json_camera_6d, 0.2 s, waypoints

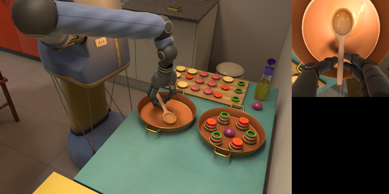R 69 17 1150, -5 71 71, -95 19 -25, 12, tips 0 -17 176, 15 17 178, -15 17 178. Base. Camera 729, 0 -81 -59
{"arm": {"position": [0.069, 0.017, 1.150], "rotation": [0.312, 0.683, -0.661, -0.949, 0.189, -0.253], "gripper": 0.012, "thumb": [0.000, -0.017, 0.176], "index": [0.015, 0.017, 0.178], "middle": [-0.015, 0.017, 0.178]}, "base": [0.000, 0.000, 0.000]}

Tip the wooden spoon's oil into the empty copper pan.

{"arm": {"position": [0.069, 0.016, 1.149], "rotation": [0.313, 0.682, -0.661, -0.949, 0.190, -0.253], "gripper": 0.000, "thumb": [0.000, -0.004, 0.170], "index": [0.015, 0.005, 0.173], "middle": [-0.015, 0.007, 0.174]}, "base": [0.000, 0.000, 0.001]}
